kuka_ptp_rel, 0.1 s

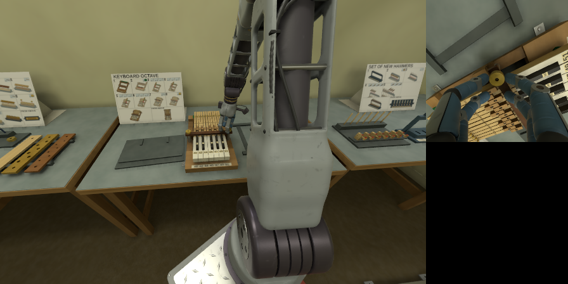R joints 32 27 112 6 40 -158, 736 -255 98, 5 4 -100, -53 85 1, 26, tips 19 -21 147, 18 21 147, -18 21 147, -18 -21 147. Torso joints 385. Base. Head -35 43. Camera 289 142 542, 60 -42 -68, -58 -82 0

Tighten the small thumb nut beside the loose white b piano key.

PTP_REL {A1 -0.03, A2 0.00, A3 0.01, A4 0.11, A5 0.11, A6 -1.57}
GRIP(7.8)
SET_index({index_x 0.0, index_y -2.0, index_z -0.9})
SET_middle({middle_x 0.0, middle_y -1.1, middle_z -0.5})
SET_ring({ring_x 0.0, ring_y 1.1, ring_z -0.5})
